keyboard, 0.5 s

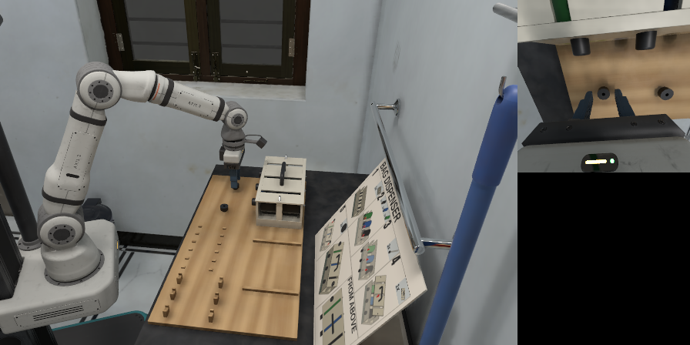R -75 676 1082, 0 100 0, -13 0 -99, 40. Base. Camera 1551, 0 51 86, 100 0 0

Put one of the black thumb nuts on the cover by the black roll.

> f15
